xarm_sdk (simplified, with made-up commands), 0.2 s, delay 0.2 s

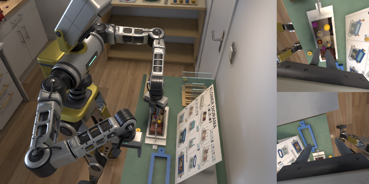R 379 -299 233, 0 0 -100, -99 -14 0, 78. L 411 28 122, 0 0 -100, 96 -28 0, 20. Base. Camera 581 -750 1065, -23 67 -71, 95 30 -2
right.set_servo_cartesian([378.5, -299.4, 233.4, 179.9, -0.3, -82.0])
right.set_gripper_position(601)
left.set_servo_cartesian([410.8, 27.9, 122.3, 180.0, -0.2, 73.6])
left.set_gripper_position(152)
base.move(0.0, 0.0, 0.0)

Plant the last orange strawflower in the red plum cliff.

right.set_servo_cartesian([378.5, -299.3, 233.6, 179.9, -0.3, -82.0])
left.set_servo_cartesian([378.4, 103.2, 150.3, 180.2, -0.3, 74.4])
